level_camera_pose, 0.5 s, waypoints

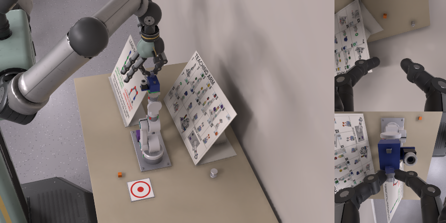R -27 970 1166, 3 100 1, -95 3 -32, 7, tips 0 -13 143, 23 96 134, 0 11 146, -23 95 135. L -30 1107 1661, 52 85 -12, 23 0 97, 30, tips 0 25 145, 23 -101 131, 0 -23 146, -23 -102 129. Base. Camera 1432, 2 71 71, 100 -3 0
R493743541503600501405503468007t500500500i500500500m500500500r500500500 L493777665552585488523500597030t500500500i500500500m500500500r500500500 B500500500

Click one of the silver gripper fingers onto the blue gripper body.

R493745542503600501405503468000t500531480i500487508m500454462r500489507 L493777665552585488523500597031i500498498
